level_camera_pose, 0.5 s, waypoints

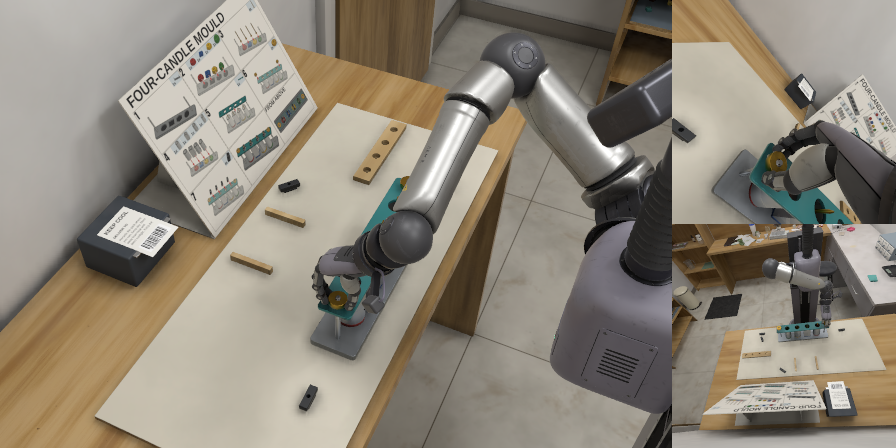R 2 942 747, 0 100 0, -87 0 50, 24, tips 12 20 106, 20 56 106, 5 57 107, -8 34 55. Base. Camera 1063, 0 72 69, 100 0 0
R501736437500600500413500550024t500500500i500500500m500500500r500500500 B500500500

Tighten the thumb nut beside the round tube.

R501736437500600500416500555007t504531486i498487494m499487492r500500497
